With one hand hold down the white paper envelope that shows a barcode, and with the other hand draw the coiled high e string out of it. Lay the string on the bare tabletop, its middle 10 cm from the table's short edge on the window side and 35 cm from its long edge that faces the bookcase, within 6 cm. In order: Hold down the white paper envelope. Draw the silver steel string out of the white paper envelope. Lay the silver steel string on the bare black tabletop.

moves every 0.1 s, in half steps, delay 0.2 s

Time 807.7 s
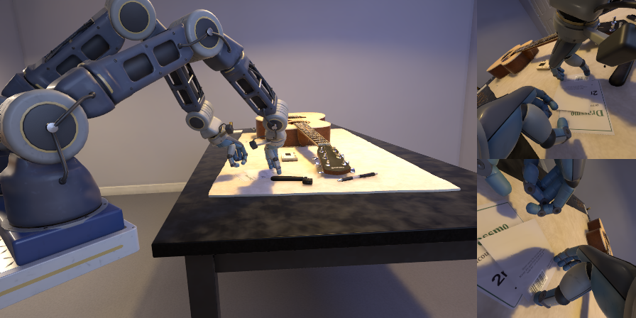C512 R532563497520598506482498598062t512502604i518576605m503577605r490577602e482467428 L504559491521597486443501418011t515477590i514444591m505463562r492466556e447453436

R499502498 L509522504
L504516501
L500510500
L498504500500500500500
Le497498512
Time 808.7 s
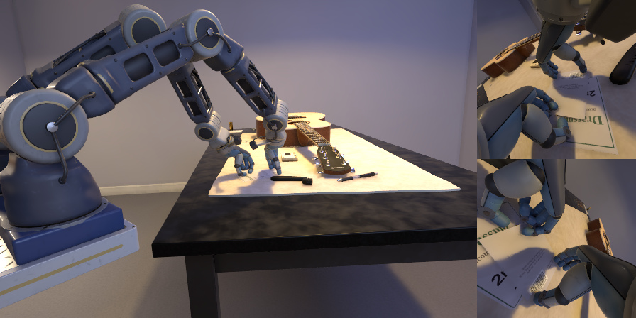C512 R532563497520598506482498598062t512502604i518576605m503577605r490577602e482467428 L508566492521597486443500418011t515477590i514443592m505463562r492466556e450459438

L496500493
Li500502500
hold
hold
hold
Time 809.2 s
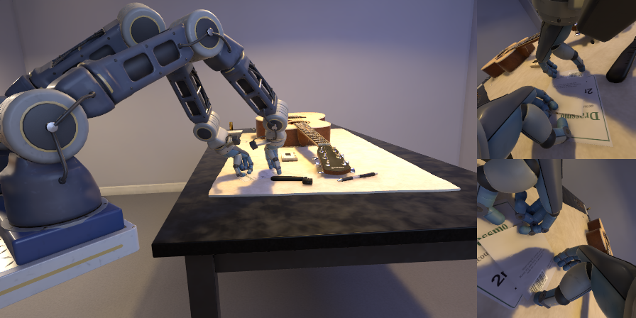C512 R532563497520598506482498598062t512502604i518576605m503577605r490577602e482467428 L507566491521597486443500418011t515477590i514443592m505463562r492466556e450458437

hold
Li500503499
hold
hold
hold
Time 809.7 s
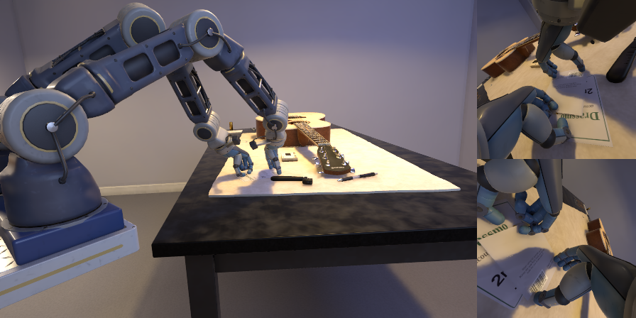C512 R532563497520598506482498598062t512502604i518576605m503577605r490577602e482467428 L507566491521597486443500418011t515477590i514444592m505463562r492466556e450458437

hold
hold
hold
hold
hold
